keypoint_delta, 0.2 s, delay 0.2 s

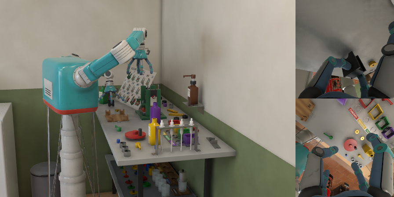R -45 299 2134, -1 100 -1, 22 -1 -98, 46, tips 0 -28 123, 66 0 123, 0 31 124, -66 0 123. L -276 618 2769, 8 94 -34, 97 0 23, 126, tips 0 98 106, -9 0 108, 0 -96 108, -46 0 126. Base. Camera 646, 0 21 98, 100 0 0

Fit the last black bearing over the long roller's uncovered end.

R500500500501500496499500504t500501500i500500500m500500500r500500500 L501512500500500501500501501t500501499i495500496m500498498r513500499 B500500500
